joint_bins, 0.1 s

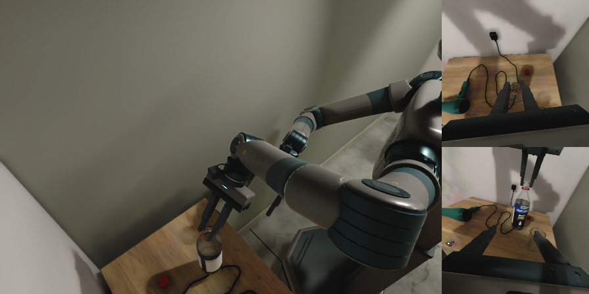R joints 53 -6 -75 105 -140 50 16, 419 391 1121, 8 92 -39, 100 -9 0, 104. L joints -15 125 4 124 82 -80 125, 461 595 1215, 9 57 -82, 99 -17 -1, 28. Torso joints 829. Camera 243 859 1917, 38 -57 -73, -83 -56 0

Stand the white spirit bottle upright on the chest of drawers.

128 128 128 128 128 128 128 208 117 132 134 114 132 131 124 47 128
